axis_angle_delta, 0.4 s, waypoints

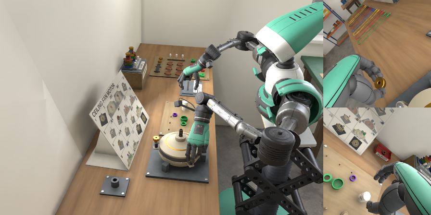R 443 -209 151, 0 1 -100, 100 1 0, 51, tips 15 14 124, 23 80 125, 6 80 125, -10 40 66, -22 39 60. L 415 330 137, 1 0 -100, -17 -99 0, 19, tips 15 -27 124, 24 -62 126, 6 -61 125, -10 -43 56, -22 -42 51. Base. Camera 456 1283 926, 7 -85 -52, -99 -10 3

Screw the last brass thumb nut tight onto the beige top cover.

right position: -0.1 0.0 -0.1; gripper: 5.1; thumb: 0.0 0.1 0.0; index: 0.0 0.0 0.0; middle: 0.0 -0.1 0.0; ring: 0.0 0.0 0.0; little: 0.0 0.0 0.0
left position: -1.1 -3.7 0.0; rotation: 0.00 0.01 1.00 29.3; gripper: 0.5; thumb: 0.2 -1.8 -0.5; index: -0.2 1.1 -0.4; middle: -0.1 0.7 -0.3; ring: 0.0 0.1 0.0; little: 0.1 0.1 0.0
base: 0.0 0.0 0.0
